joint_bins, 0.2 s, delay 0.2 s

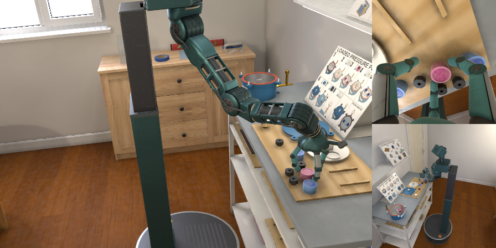R joints 57 42 62 40 -95 105, 425 -403 35, 0 0 -100, -91 -42 0, 69, tips 0 -45 152, 36 21 153, -36 21 154. Torso joints 696. Base. Camera -83 -1428 782, 8 89 -45, 99 -13 -8

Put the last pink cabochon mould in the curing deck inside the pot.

128 128 128 128 128 128 103 128 128 128 126 127 128 129 128 128 128 128 128 128
